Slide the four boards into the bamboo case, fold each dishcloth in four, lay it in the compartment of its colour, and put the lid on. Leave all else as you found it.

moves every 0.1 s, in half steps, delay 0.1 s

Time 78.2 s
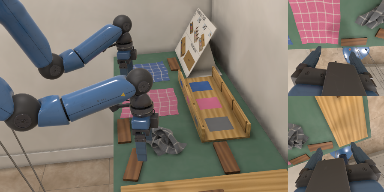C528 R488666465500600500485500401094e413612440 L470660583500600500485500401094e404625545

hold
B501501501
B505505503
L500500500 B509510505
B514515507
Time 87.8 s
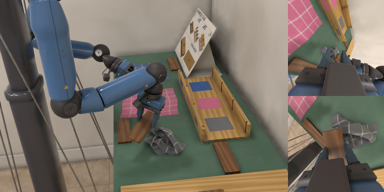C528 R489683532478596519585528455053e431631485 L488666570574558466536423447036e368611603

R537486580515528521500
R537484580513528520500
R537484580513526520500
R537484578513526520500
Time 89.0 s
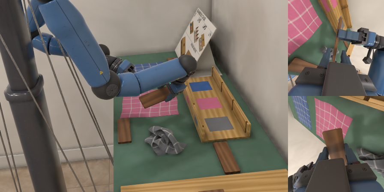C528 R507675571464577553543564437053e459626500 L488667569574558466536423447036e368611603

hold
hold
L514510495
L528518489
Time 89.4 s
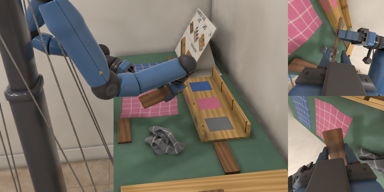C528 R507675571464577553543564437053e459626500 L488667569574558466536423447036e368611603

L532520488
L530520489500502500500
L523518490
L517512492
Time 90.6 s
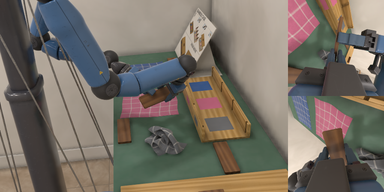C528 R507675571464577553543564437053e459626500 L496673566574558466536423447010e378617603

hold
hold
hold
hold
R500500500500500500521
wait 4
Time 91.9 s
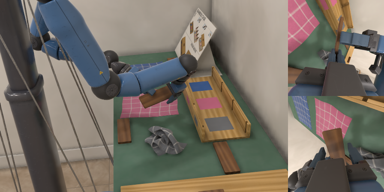C528 R508674569464577553543564437074e459626500 L496673566574558466535423447009e378618603

R539492446493480486500 L532504502514506504500
R542510443491472481497 L554504506521512506500
R544516443491470481500 L570506510529516508500
R544520443490472483500 L576506510533516509500
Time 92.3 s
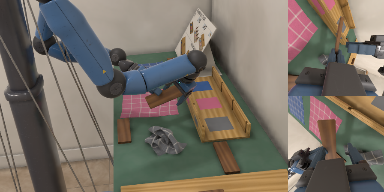C528 R517672558465583543560555442074e464624500 L505674567570564468534432435009e385621600

R544518443491472481500 L576506510533516509500
R542518443489470480500 L576506512531516508500
R542518443489470480500 L576504512531516508500
R543518445491472481500 L574504511533516509500
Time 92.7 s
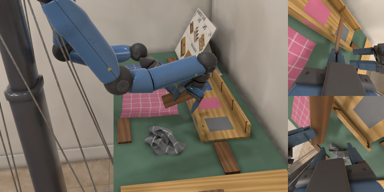C528 R527677545469590529579542455071e470622500 L522675569562575477528452417009e405629596

R545516446491472479500 L574504509533516509500
R544516443491470479500 L576502510531516508500
R544518443491470481500 L576502512531518508500
R545518446489472480500 L574504511531516508500
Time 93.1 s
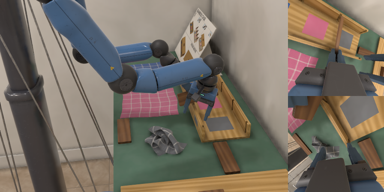C528 R537681532478596517592526472071e473620498 L539676572554584490519476405009e426631592

R545516446489472480500 L570502510530514506500
R545516446491472481500 L558500509526514505500
R545516446491472479500 L540500506517510505500
R546520444491472481500 L522500504510504503500
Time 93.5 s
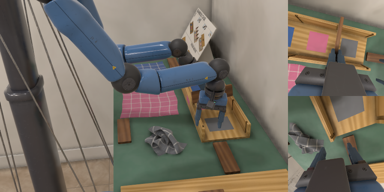C528 R547685520490599506599511492071e476619497 L554677574549587502508497400009e445629589

R546528442492476483500 L508498502
R542530449495484488500
R528526466
R515518483
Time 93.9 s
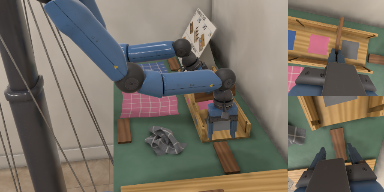C528 R557691508499600500600501507071e479618494 L556677574548587504507500400009e449628588

R506508493
hold
hold
hold
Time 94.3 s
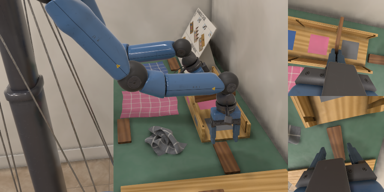C528 R558693507499600500600501507071e481616494 L556677574548587504507500400009e449628588

hold
hold
R499524502 L500508500
R501546502500498500500 L499518502
R501546502 L499518502
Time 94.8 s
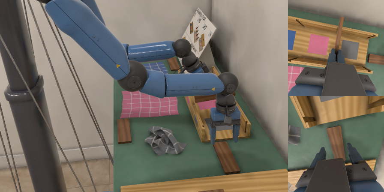C528 R558695507499600500600501507071e482616494 L556678574548587504507500400009e449628588

R501540502 L498516501
R501534502 L494512500499500502500
R500526500 L492508500500500506500
R500514500 L496508499500500508500
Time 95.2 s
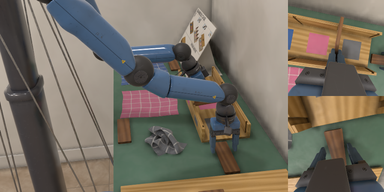C528 R558704508499600500600501508071e487612495 L555682575548588504507500400009e448628588

L501514498499502510500
R500498500 L502528501498502508500
L502542499
L502544499500500500500
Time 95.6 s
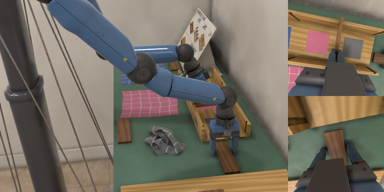C528 R558706508500600500600500508071e488611495 L555686575542591503507500400009e452627588

L501538498
L500526500
L500514500
hold
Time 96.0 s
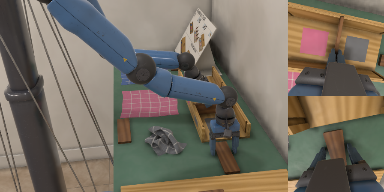C528 R558706508500600500600500508071e488611495 L555694575542591503507500400009e454626587

hold
hold
R500500500500500500460
R500500500500500500460
R500500500500500500460
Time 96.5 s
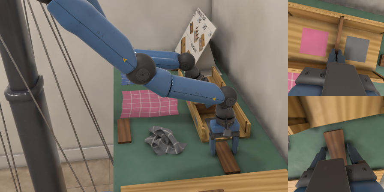C528 R558706507500600500600500508070e488611495 L556695575542591503507500400009e454626587

R500500500500500500460
R500500500500500500490
R500500500500500500490
R500500500500500500490
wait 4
L498504499500500500517
hold
hold
hold
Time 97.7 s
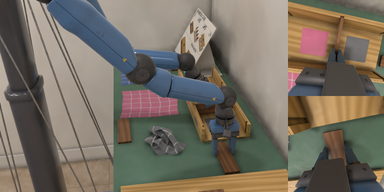C528 R558706508500600500600500508053e488611495 L556695575542591503508500400009e454626587

hold
hold
R500484500 L498482499
R500456500 L494454500
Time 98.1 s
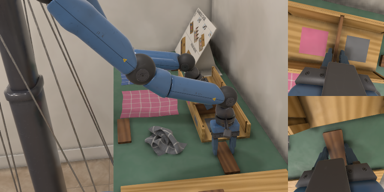C528 R558706507500600500600500508053e488611495 L555695575542591503507500400026e454626587

R500428500 L474442497493496496510
R498410501 L444450493481490493500
R483412516501508504500 L421462494473486491500
R465434538505518512500 L415472494471482490500
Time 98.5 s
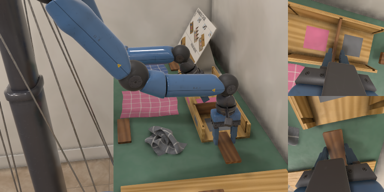C528 R558692508500600500600500508053e481616494 L549685574544590499511493401026e445629589

R455460554508524517500 L415478494470482490500
R451480561509526519500 L417478493470482488500
R449492561509528519500 L417478493470482490500
R449494561509528519500 L417478493470482490500
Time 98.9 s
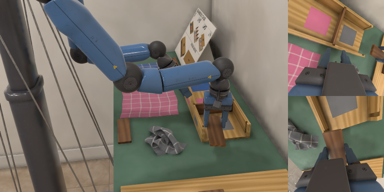C528 R549682518490599506599511491053e478618496 L530679572552584486522470407036e421631593

R449492561509528519500 L415478492470482490500
R449492561509528519500 L415476492470482490500
R448492563509528519500 L415476494468482487500
R448492563509528519500 L417476495468484487500
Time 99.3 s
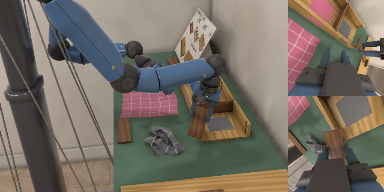C528 R538680532478596516592526471053e474620498 L512674571561575475531448420036e397627597

R451492561509528519500 L419478495471484490500
R451492560509528519500 L425478495473484491500
R451490561509528519500 L437482496477486492500
R453490562509528519500 L455488497483490493500
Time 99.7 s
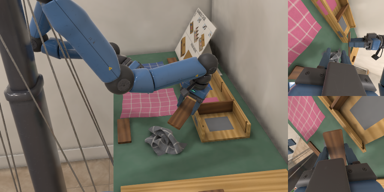C528 R526679546469591529579541455053e470622500 L494668570570563468535429439036e375616600

R453492562509528519500 L476494498491496496500
R453492562509530519500 L492498500
R455490561509528519500
R456492557510526517500
